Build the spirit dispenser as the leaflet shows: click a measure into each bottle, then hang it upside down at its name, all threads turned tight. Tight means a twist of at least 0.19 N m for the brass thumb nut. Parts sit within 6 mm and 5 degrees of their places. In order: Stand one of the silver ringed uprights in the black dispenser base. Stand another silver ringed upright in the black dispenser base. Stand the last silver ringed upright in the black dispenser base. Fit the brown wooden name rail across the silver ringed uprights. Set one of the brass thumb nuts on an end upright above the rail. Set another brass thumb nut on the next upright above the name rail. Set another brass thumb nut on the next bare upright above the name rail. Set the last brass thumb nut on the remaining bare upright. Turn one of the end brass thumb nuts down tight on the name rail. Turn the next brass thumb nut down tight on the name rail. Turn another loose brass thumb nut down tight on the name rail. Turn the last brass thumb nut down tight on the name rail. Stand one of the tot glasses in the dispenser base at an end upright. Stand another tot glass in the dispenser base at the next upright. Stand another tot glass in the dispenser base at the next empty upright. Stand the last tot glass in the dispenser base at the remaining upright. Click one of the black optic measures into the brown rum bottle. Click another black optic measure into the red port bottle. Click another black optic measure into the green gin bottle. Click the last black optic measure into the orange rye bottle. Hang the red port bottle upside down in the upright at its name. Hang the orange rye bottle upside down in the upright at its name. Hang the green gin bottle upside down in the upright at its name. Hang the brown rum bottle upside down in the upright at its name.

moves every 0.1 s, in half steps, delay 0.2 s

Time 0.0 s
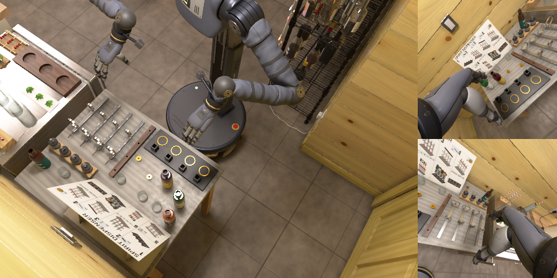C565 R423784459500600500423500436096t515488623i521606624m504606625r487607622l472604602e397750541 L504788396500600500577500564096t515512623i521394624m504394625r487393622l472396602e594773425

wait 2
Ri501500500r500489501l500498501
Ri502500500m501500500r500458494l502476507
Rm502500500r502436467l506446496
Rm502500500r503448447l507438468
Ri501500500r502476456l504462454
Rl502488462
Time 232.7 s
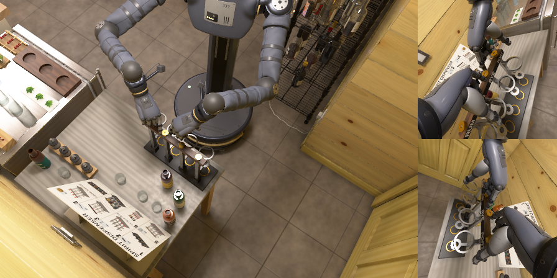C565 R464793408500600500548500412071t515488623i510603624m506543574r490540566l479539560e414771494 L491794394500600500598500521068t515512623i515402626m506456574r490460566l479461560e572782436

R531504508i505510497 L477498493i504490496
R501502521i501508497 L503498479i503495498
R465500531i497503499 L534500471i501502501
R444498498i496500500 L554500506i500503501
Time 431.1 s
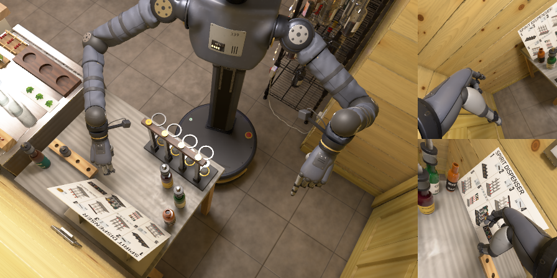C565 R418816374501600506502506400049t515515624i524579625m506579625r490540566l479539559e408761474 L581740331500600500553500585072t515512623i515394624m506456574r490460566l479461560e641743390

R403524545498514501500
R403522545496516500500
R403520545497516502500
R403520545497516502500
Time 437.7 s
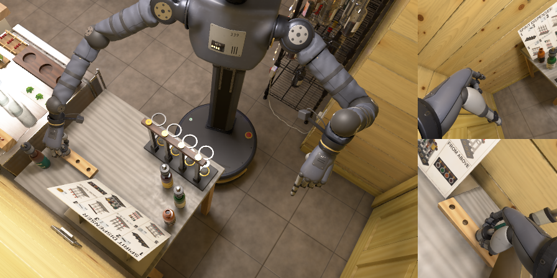C565 R363844399500600501470500405027t515525624i524566625m506568625r490542557l479538554e408763483 L580740331500600500553500585072t515512623i515394624m506456574r490460566l479461560e641743390

R583476445504490502500
R587480442504490502500
R587480442503490501500
R585482444503492501500
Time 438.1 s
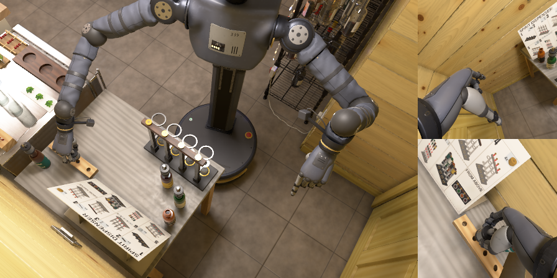C565 R379836388498600503478502403027t515525624i524566625m506568625r490542557l479538554e407761482 L581740331500600500553500585072t515512623i515394624m506456574r490460566l479461560e641743390

R585482444503492501500e511514462
R585480444503490501500
R585480444500490500500
R586480445500492500500
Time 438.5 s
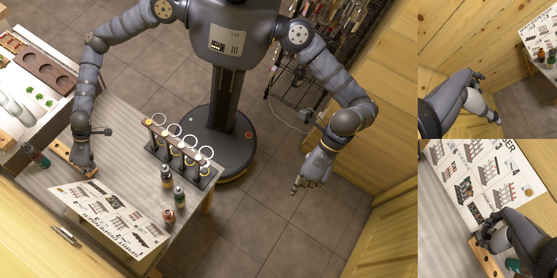C565 R398832376497600505484505401027t515525624i524566625m506568625r490542557l479538554e409764475 L581740331500600500553500585072t515512623i515394624m506456574r490460566l479461560e641743390

R586476445500492500500
R586476445500492500500
R584474446500492500500
R584474446499492498500
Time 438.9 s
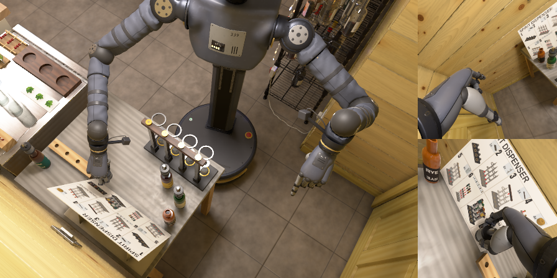C565 R417827363496600505491505401027t515525624i524566625m506568625r490542557l479538554e414768464 L581740331500600500553500585072t515512623i515394624m506456574r490460566l479461560e641743390

R584472446499492498500
R583470447497492499500
R583470447497492499500
R584470449497492499500
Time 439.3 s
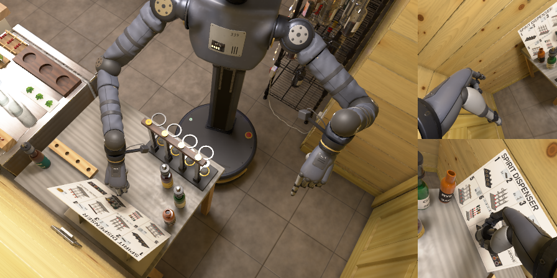C565 R436821351496600505497505400027t515525624i524566625m506568625r490542557l479538554e421771451 L581740331500600500553500585072t515512623i515394624m506456574r490460566l479461560e641743390

R584466449496492498500
R584468449496492498500e541488441
R582470450496492498500
R579478452496492498500
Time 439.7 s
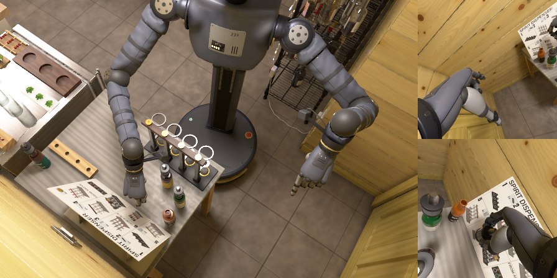C565 R455815339497600502503503400027t515525624i524566625m506568625r490542557l479538554e430772439 L581740331500600500553500585072t515512623i515394624m506456574r490460566l479461560e641743390

R572486457497492499500
R553496468497492499500
R533504481497494499500
R513504491
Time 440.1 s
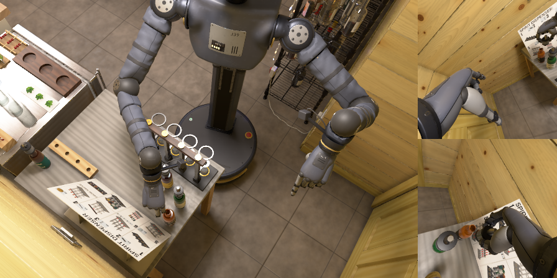C565 R472810329498600500510500400027t515525624i524566625m506568625r490542557l479538554e440769427 L581740331500600500553500585072t515512623i515394624m506456574r490460566l479461560e641743390

R502500499
hold
hold
hold
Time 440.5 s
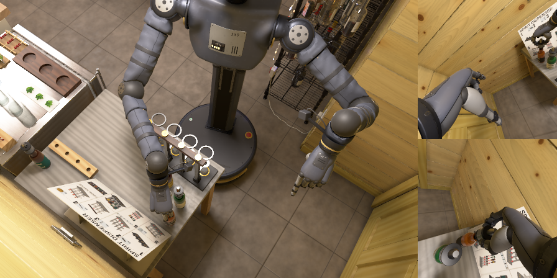C565 R477810326498600499512499401027t515525624i524566625m506568625r490542557l479538554e444769424 L581740331500600500553500585072t515512623i515394624m506456574r490460566l479461560e641743390

R500508500
R499514498502500499500
R499516498
R502512499
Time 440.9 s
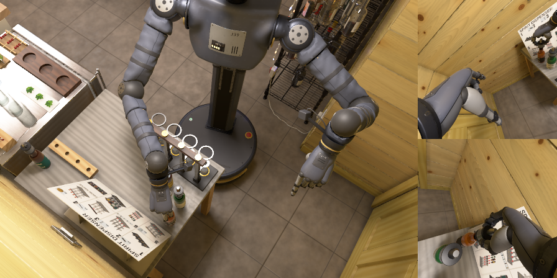C565 R476811326498600499512499401027t515525624i524566625m506568625r490542557l479538554e444769424 L581740331500600500553500585072t515512623i515394624m506456574r490460566l479461560e641743390

R501514502
R500514500
R500508500
hold
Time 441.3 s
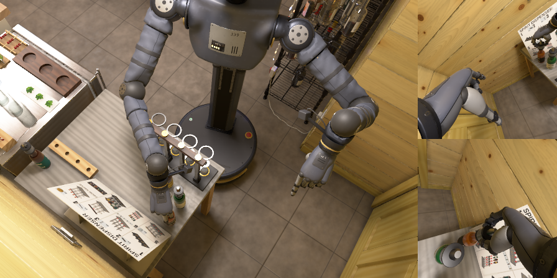C565 R477814326499600500512500401027t515525624i524566625m506568625r490542557l479538554e445770425 L581740331500600500553500585072t515512623i515394624m506456574r490460566l479461560e641743390

hold
hold
hold
R500512500
R500526500
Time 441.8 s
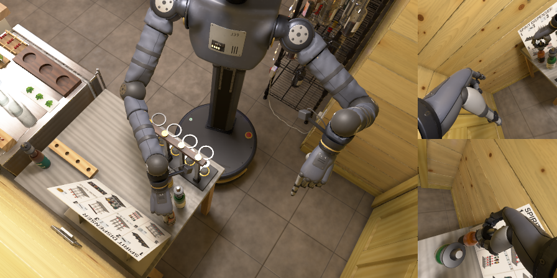C565 R477816326499600500512500401027t515525624i524566625m506568625r490542557l479538554e445770425 L581740331500600500553500585072t515512623i515394624m506456574r490460566l479461560e641743390

R498530501
R498538504
R497538502503500501500
hold
